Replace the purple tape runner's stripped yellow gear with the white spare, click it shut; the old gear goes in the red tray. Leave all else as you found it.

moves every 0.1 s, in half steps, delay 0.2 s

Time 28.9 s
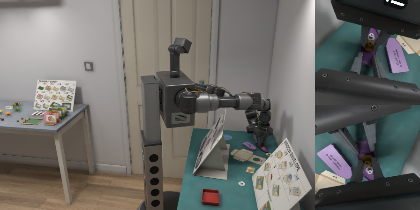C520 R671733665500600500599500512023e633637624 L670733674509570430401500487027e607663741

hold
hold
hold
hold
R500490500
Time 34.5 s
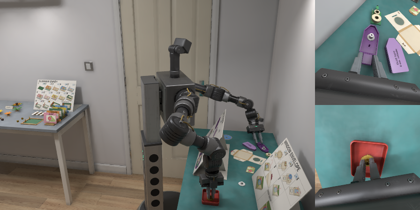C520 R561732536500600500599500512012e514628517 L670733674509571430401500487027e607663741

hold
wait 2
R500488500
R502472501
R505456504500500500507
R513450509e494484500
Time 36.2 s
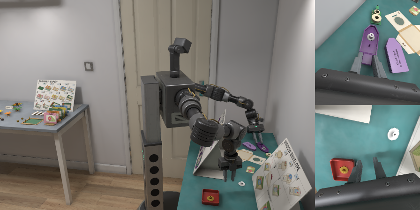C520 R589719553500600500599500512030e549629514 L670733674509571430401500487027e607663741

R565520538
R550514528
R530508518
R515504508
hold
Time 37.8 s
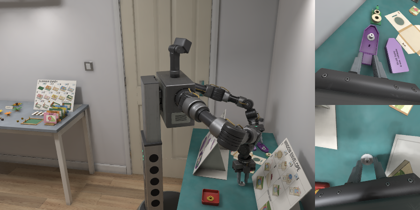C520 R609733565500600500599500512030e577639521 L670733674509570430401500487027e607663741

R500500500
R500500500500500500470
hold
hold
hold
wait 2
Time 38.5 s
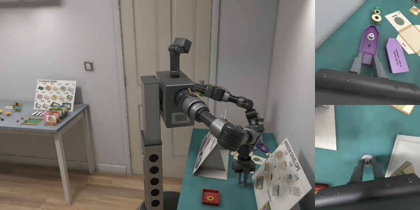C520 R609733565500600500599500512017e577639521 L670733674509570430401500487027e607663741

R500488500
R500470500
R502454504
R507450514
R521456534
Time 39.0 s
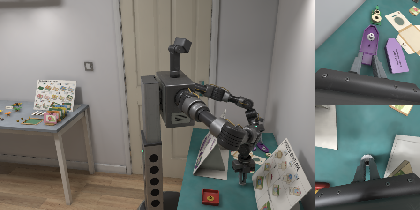C520 R609731565500600500599500513012e576638521 L670733674509570430401500487027e607663741

R538468560500502500500e569494531
R553478582e597488548
R561482594500502500500e612476564
R563482601500502500500e614466576 Le500500500
R563482601e610452586 Le502498501
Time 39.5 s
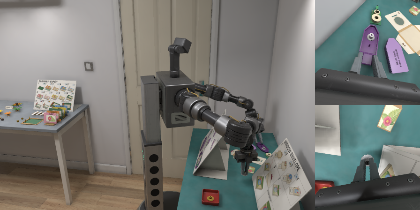C520 R615722575500600500599500512012e587636526 L670733674509571430401500487027e607662741

R563484601502502501500e603444595
R565486599500504500500e593450600
R566490601e581466598
R565494602
R563498601501502498500
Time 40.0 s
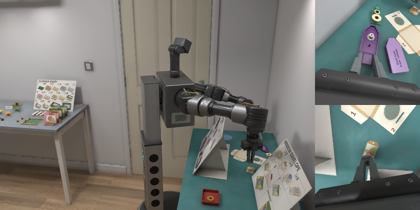C520 R630718599500600500600500510012e612625547 L670733674509570430401500487027e607662741

R563502601
R565506599500502500500
R566510601500502500500
R565514602
R563518601501504498500e531510610
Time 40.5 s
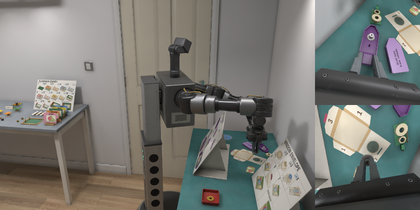C520 R645718624500600500600500508012e627624572 L670733674509571430401500487027e607662741

R562520599
R563520598
R561520594501502498500
R557520587
R547516573
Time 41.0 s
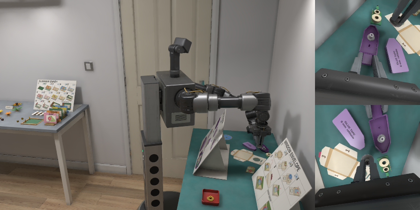C520 R660722648499600500600501506012e634628600 L670733674509571430401500487027e607662741

R533512553498502499500
R522506530
R509502514
hold
hold
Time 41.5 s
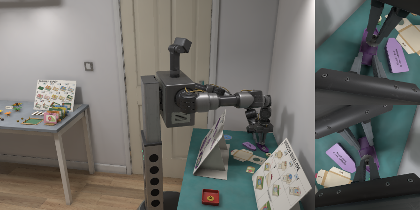C520 R670725665500600500600500504012e633633622 L670733674509570430401500487027e607662741

R501500498
hold
R500500500
hold
R498508499
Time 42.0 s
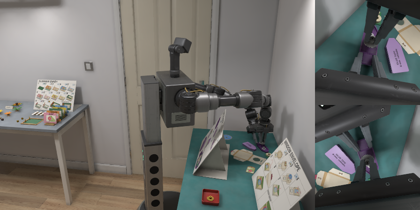C520 R671726665500600500600500504012e633633623 L670733674509570430401500487027e607662741

R500516497
R501518498
R500512500
R500508500
R500510500
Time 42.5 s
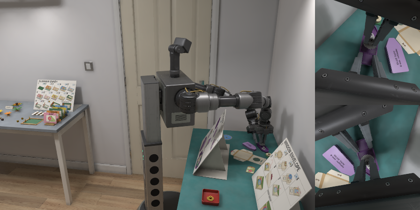C520 R671728665500600500600500504012e633634623 L670733674509570430401500487027e607662741

R500514500
R500516500
R500516500
R500512500
hold
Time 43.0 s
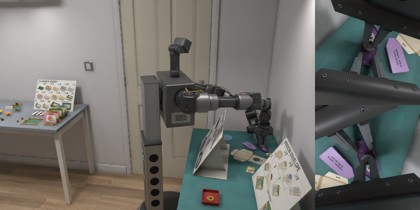C520 R671731665500600500600500504012e633637624 L670733674509570430401500487027e607662741

R500502500
hold
hold
R500500500500498500510
hold
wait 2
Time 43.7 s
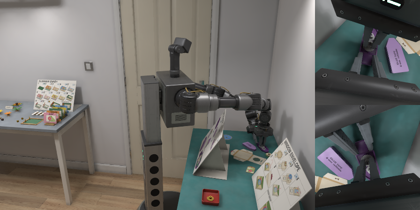C520 R671732665500600500600500505012e633638624 L670733674509570430401500487027e607662741

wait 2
R499490502
R499470502
R501456490500500500527
R499456470500498500500
R500468442500494500500
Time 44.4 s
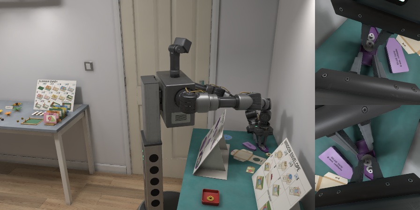C520 R671730665500600500600500505022e633636624 L670733674509570430401500487027e607662741

R502484416500488500500e507474419
R503498399500486500500e503482409
R503504399502488501500e500484412
R503504418502490501500e495494429
R502502438500492500500e495494448
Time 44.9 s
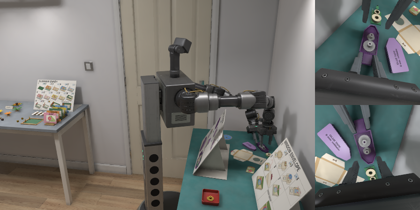C520 R672724650501600500599499511049e634630609 L670733674509570430401500487027e607662741

R499502462
R500500482
R500500497500498500500
R500500500
hold
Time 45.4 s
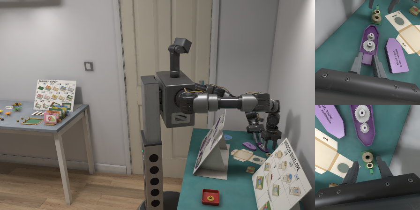C520 R672725637500600500599500517049e634628597 L670733674509571430401500487027e607662741

R500502500
R500516500
R500534500
R500544500
R500540500500498500500
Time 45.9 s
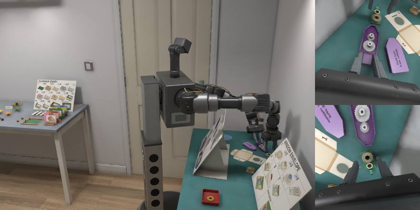C520 R672727637500600500599500517049e634629597 L670733674509571430401500487027e607662741

R500528500
R500514500
hold
hold
hold
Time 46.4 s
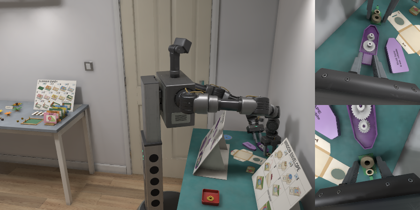C520 R672734637500600500598500518049e634635599 L670733674509571430401500487027e607662741

R500498500500500500460
R500500500500500500460
R500500500500500500460
R500500500500500500465
hold
hold
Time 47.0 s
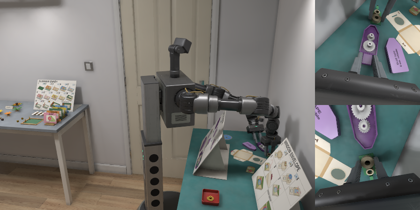C520 R672734637500600500598500518034e634635599 L670733674509571430401500487027e607662741

R500490500
R500474500
R497458503
R496452507
R492458525499502502500
R483476549499504502500
R474494575500504500500
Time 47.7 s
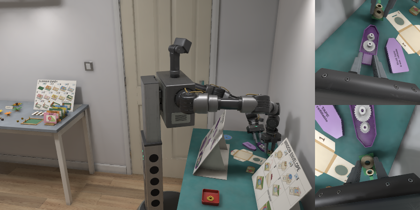C520 R672726637500600500598500518034e634629598 L670733674509571430401500487027e607662741

R468504594500504500500
R468506597500504500500e505506571
R469506593500506500500e500504572
R474506573
R479504554
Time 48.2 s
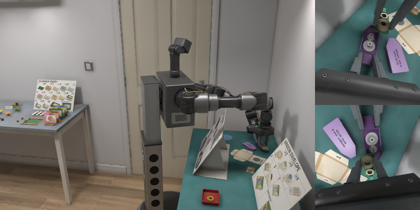C520 R666725654500600500599500515034e634630609 L670733674509571430401500487027e607662741

R488502532
R494502516
R499500504500502500500
hold
hold
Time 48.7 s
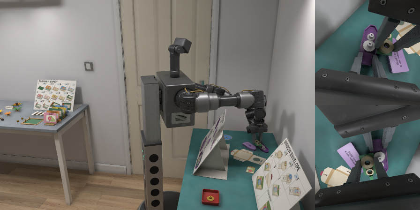C520 R662726666500600500599500513034e634631618 L670733674509571430401500487027e607662741

hold
hold
R520504496
R538510493
R548512491503500500500
R542512494
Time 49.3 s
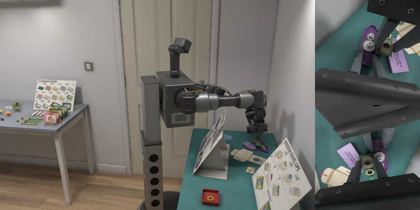C520 R663726666500600500599500512034e634631619 L670733674509571430401500487027e607662741

R528510495
R511508499
R502508501
R500508500
R500512500
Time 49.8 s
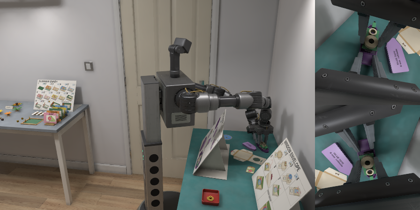C520 R671729665500600501599500512034e633634622 L670733674509571430401500487027e607662741

R500512500
R498514499
R498510499
hold
R500502500
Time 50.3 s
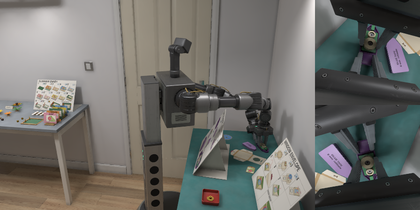C520 R671731665500600501599500512034e633636623 L670733674509571430401500487027e607662741

hold
hold
R500502500500500500510
hold
hold
R500500500
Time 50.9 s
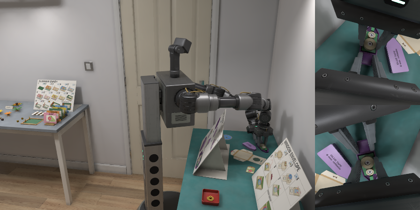C520 R671732665500600501599500512034e633637623 L670733674509571430401500487027e607662741

hold
hold
R500490500
R500474500
R494460500500498500520
R484456500500494500500
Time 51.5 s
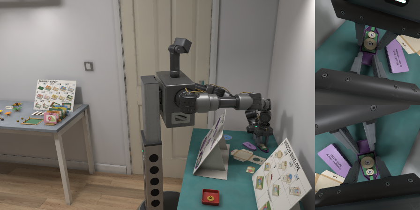C520 R671731665500600501599500512044e633636623 L670733674509571430401500487027e607662741

R466466502500486500500
R442484502500478500500
R426498502499472502500
R425506501499470502500e502490473
R436506503499474502500e503490484
